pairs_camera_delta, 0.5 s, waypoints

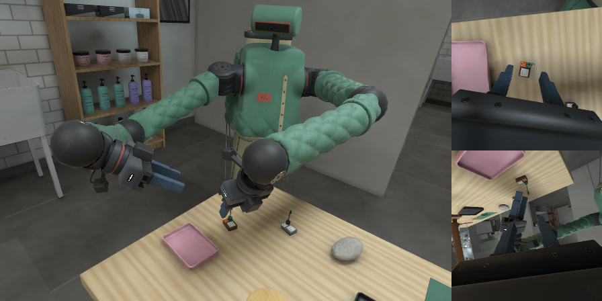R -111 66 614, 79 38 49, -31 -44 84, 40. L 20 147 689, -26 61 75, 89 -16 44, 49. Camera 499, 6 -89 -44

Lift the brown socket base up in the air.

R: position x=-1 y=+0 z=+0 rotation rx=+0.0 ry=-0.1 rz=+0.0 | L: position x=-3 y=+41 z=+20 rotation rx=-0.3 ry=+0.0 rz=+0.0 grip=-9
